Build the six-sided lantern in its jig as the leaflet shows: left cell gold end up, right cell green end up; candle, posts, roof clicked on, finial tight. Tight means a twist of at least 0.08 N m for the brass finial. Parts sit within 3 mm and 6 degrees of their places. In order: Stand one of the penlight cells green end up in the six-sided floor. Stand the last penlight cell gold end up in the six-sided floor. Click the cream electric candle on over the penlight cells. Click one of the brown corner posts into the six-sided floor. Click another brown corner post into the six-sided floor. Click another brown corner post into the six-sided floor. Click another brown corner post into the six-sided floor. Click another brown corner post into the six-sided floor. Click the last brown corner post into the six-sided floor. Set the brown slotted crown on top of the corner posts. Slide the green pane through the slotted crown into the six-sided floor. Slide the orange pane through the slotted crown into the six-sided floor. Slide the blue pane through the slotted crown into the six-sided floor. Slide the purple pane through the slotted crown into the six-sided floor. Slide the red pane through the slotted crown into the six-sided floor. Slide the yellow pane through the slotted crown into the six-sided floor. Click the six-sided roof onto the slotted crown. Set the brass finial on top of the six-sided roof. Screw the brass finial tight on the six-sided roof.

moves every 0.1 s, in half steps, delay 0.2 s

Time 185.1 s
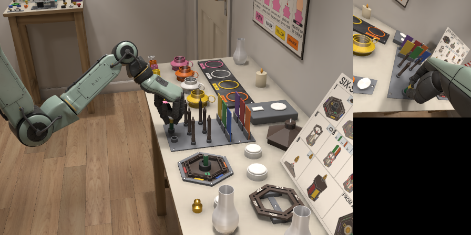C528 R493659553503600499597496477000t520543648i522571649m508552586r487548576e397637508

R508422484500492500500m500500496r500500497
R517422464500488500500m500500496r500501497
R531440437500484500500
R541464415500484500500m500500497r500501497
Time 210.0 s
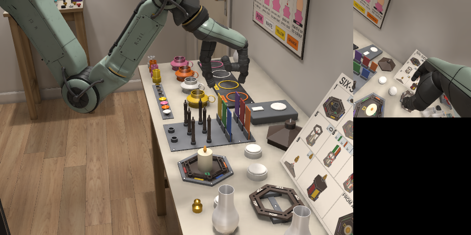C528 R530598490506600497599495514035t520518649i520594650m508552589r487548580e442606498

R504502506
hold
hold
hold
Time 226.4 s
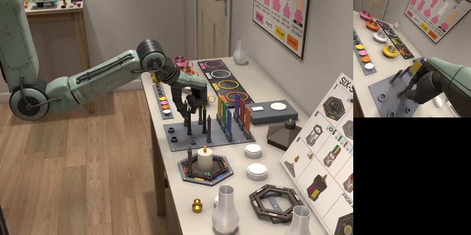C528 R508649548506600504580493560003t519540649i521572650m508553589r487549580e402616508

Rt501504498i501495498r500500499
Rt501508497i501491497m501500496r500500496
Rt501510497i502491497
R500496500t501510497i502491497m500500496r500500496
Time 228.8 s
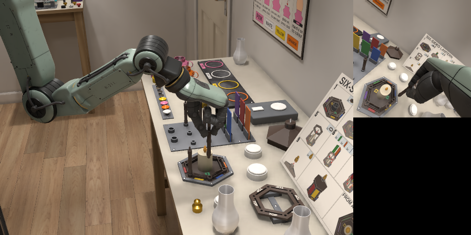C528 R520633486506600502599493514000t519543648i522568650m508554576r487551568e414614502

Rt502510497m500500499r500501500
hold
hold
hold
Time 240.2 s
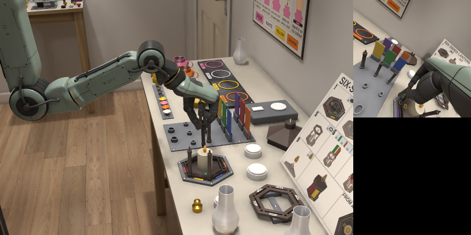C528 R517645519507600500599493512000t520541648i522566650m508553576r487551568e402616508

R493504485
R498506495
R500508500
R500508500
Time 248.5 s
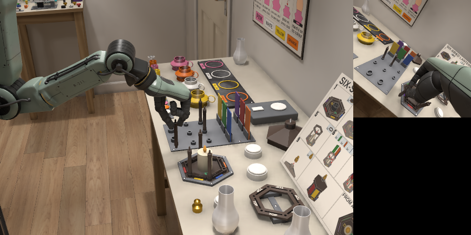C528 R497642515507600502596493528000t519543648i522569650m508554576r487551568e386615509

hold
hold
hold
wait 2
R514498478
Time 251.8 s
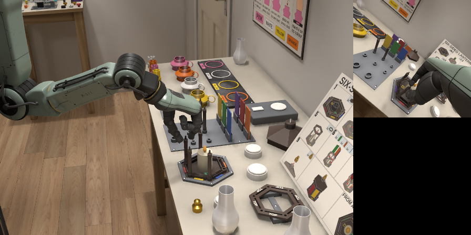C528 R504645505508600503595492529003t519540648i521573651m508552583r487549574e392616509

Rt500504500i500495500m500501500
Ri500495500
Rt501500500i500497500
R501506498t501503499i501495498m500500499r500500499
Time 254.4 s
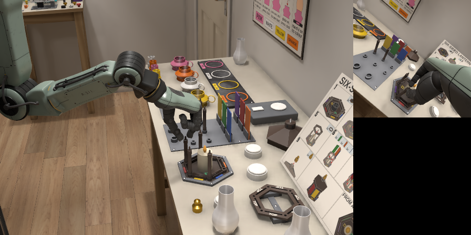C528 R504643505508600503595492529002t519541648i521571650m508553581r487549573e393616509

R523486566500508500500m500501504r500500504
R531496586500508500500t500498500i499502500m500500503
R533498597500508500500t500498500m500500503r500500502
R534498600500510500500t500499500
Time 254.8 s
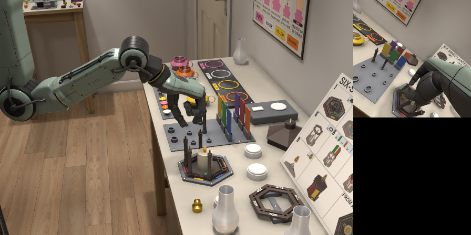C528 R508638516507600502597492524007t519538649i521575650m508554585r487548578e396616508

R535498602500510500500t500498500i500501500m500500502
R534498600502510501500t500498500i500502500
R529500585502508501500m500499502
R523506566501506498500
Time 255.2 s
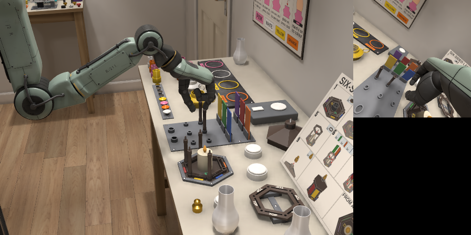C528 R516638538507600501598493517009t519536649i521576650m508553588r487548579e404616509

R512524538501504498500
R503540514
R501546503
R500542500
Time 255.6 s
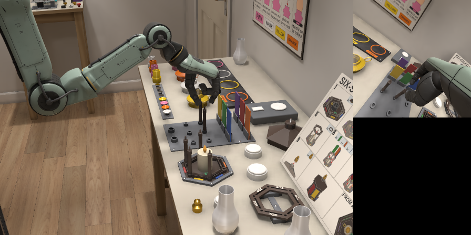C528 R520641550507600500599493512011t519535649i521578650m508552590r487548579e411615512

R500526500
R500508500500502500500
hold
hold
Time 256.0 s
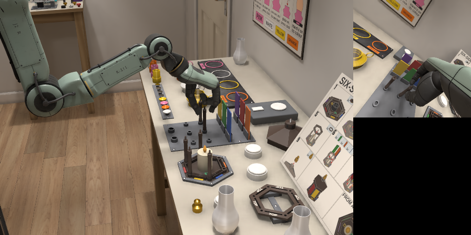C528 R520649551507600501599493512011t519535649i521578650m508552590r487548579e409615512

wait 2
R501500498t500504500i500497500
Rt500505500i500495500
Rt500505500
R498500499t500504500i500495500
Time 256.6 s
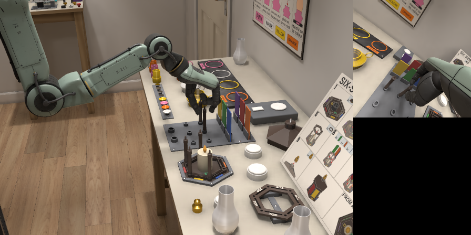C528 R520648550507600501599493512010t519536649i521577650m508552590r487548579e409615512

Rt500504500i500495500
R500500500t500504500i501495500
Rt500504500i501495500
Rt500502499i500497499m500500499
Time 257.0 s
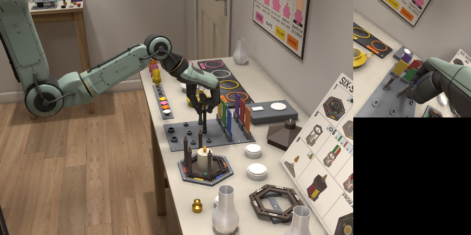C528 R520648550507600501599493512001t519541649i521571650m508552590r487548579e409615512

Rt501506498i501493498m500500497r500501498
Rt501509497i501491497m500499496r500500496
R500490500m500500496
R500470500t501510497i502490497m500500496r500500497
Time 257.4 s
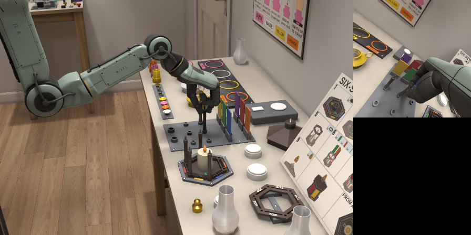C528 R520648550507600501599493512000t519542649i522569650m508552588r487549578e409615512

R501452492m500500496r500500497
R504440478t501510497m500500496r500500497
R509444457t501511497m500500496r500501497
R514458431m500500496r500501497
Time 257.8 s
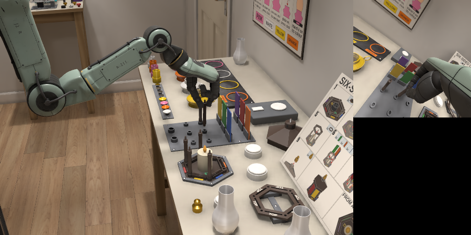C528 R520641549507600501599493512000t519543648i522568650m508552583r487549574e410615512

R519474413m500500496r500501497
R520480405
R519480407m500501498r500501498
R518480409
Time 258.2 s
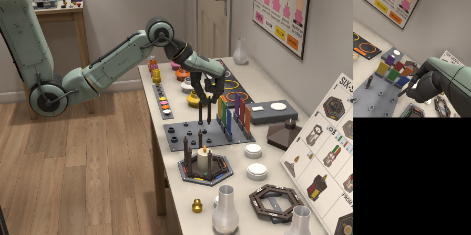C528 R524632533507600501599493512000t519543648i522568651m508552578r487550570e413615511

R517492419
R516510433m500501499r500501499
R510526455
R504538478
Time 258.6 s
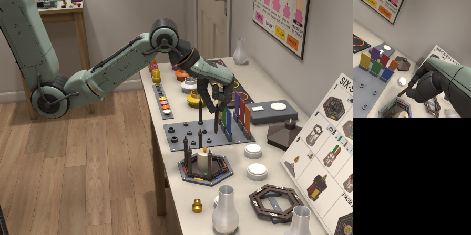C528 R527630514507600501599493512000t519543648i522568651m508553576r487551568e417614507

R500532494
R498516499
R500502500
hold
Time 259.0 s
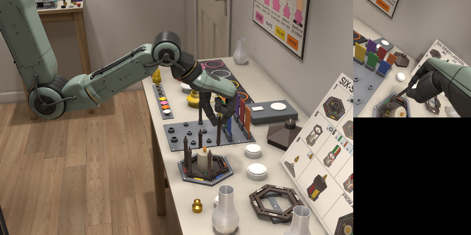C528 R528636509507600501599493512000t519543648i522568651m508554576r487551568e416614506

hold
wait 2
Rt502510497
hold
hold
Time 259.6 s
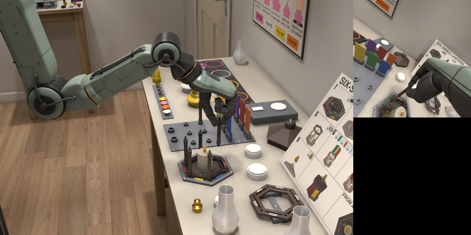C528 R528636509507600501599493512000t519543648i522568651m508554576r487551568e416614506

R498518499499500496500
R496534499498500493500
R496538499
R498532499
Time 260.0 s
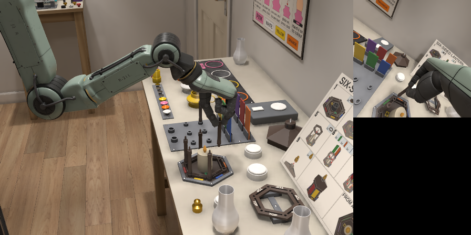C528 R528638509508600500599492512000t520543648i522568651m508554576r487551568e414615506

R500524500501500498500
R500514500
R500508500
R500506500
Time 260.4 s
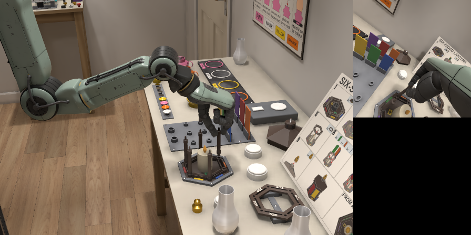C528 R528645509510599500599490512000t520543648i522568651m508554576r487551568e410615507

R500506500
R500508500
hold
hold
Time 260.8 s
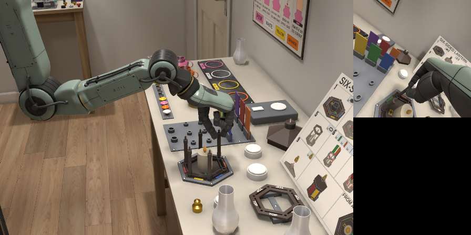C528 R528647509511599500599489512000t520543648i522568651m508554576r487551568e410615507

hold
hold
R500502500t502511497i501489496
R500504500t502508498i501491497
R500506500t500503499i500497499
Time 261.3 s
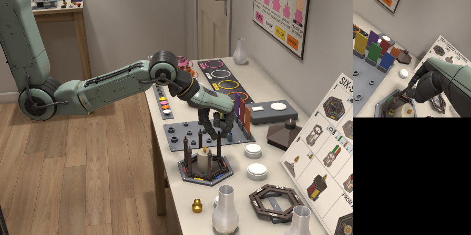C528 R528647509511599500599489512000t520543648i522568651m508554576r487551568e410615507

Rt499500500i501501500
Rt500499500
Ri500501500
Rt501499500i500501500
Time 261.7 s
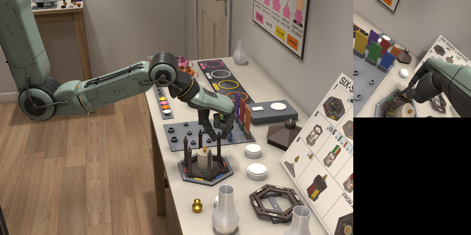C528 R528648509511599500599489512000t520542649i522569651m508554576r487551568e409615507

R499498502t500497500i499503500
R499486502t500495500i499505500m500499503r500499503
R499476502t500503500i500497500m499498514r500497512
Rt499506500i500494500
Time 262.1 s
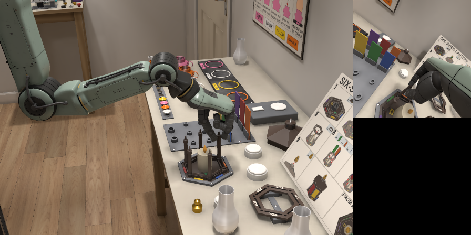C528 R528648509511599500599489512003t520541649i522571651m508554576r487551568e409615507

Rt500506500
Rt500506500i501493500
Rt500505500i501494500
Rt500503500i501496499
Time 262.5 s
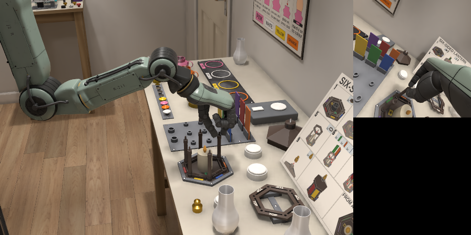C528 R528645509511599500599489512000t519543649i522569651m508552588r487548579e410615507

Rt500504498i501494498m500500499r500500499
R500506500t501509496i501490496m501500497r500500497
R500512500t502512495i502487495m501500496r500500496
R500516500m500500496
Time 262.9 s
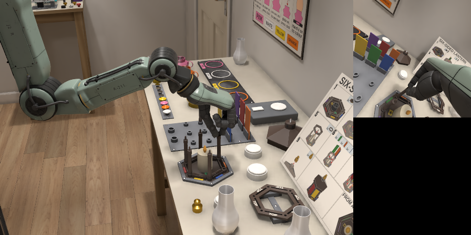C528 R528645509511599500599489512000t519545649i522565651m507552589r487548580e410615507

R499520502m500500496r500500497
R497526501m500500496r500500497
R498530499t502510497m500500496r500500497
Rt502510497m500500496r500501497
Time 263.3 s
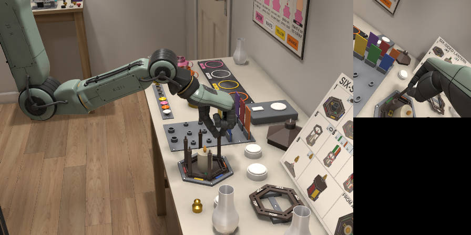C528 R528646509512599500599488512000t519547648i522565650m508552584r487548575e410615507

R497528501m500500496r500501497
hold
Rm500501497r500501497
hold
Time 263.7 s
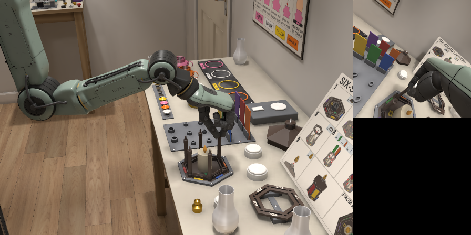C528 R528646509512599500599488512000t519547648i522565650m508552579r487549571e410615507

hold
R497514501t501505499i501494498
R497504501t499500500i500499500m500499501r500499501
R499500502t500499500i500500499
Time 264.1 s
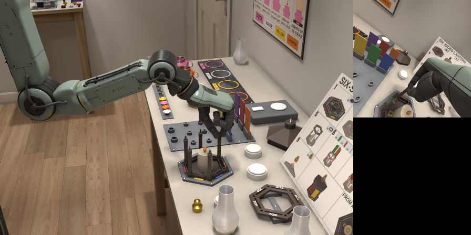C528 R528646509512599500599488512000t519547648i522565650m508553576r487550568e410615507

Ri500500499r500500501
Rt501499500i500501500
R498498499i500501500
R500480500t501494500i500505500m500500501r500500501
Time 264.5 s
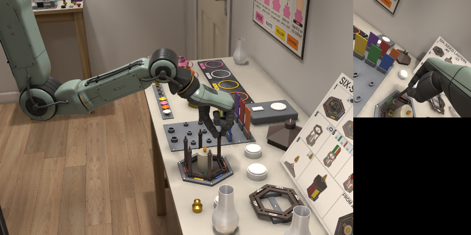C528 R528646509511599500599489512000t518546648i522567650m508552577r487549569e410615507

R501464504t500497500i499503499m500500502r500499503
R498464518t500495500i499506500m500500505r500499504
R491474537499500502500i499503500m500500506r500499506
R488486564t500495500i499504500r500499506
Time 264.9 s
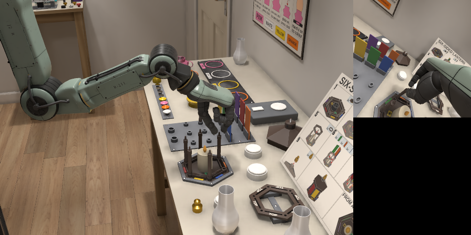C528 R528642510511599500599489512000t519542648i522570650m508552578r487550571e411615507

R486496586i500502500m500501504r500500505
R482500598501498503500t501498501i500502500m500500503r500500503
R481498599t501499501i500502500m500500503
R481498599501500503500m500500503r500500501
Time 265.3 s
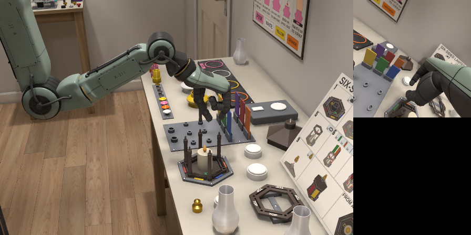C528 R526638523510599500599490512007t519537648i521575650m508553585r487548578e410615509

R480498601t500499500
R480500601m500500502
R482500598501500503500t500498500i500501500
R485502582t500499500
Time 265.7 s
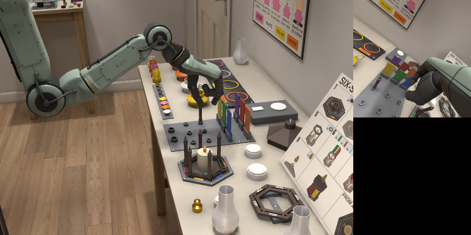C528 R521638545509600500599492512009t520536649i521577650m508553588r487548579e411615512

R488508562
R493526536
R499540515502498501500
R499546502
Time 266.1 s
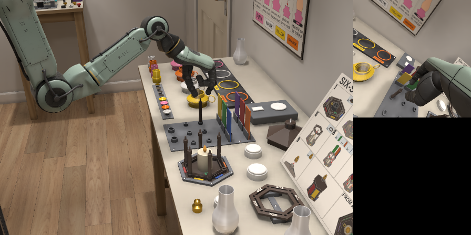C528 R518639563507600500599493512011t519535649i521577650m508552589r487548580e414614516

R501540498502500501500
R500524500
hold
R498500499
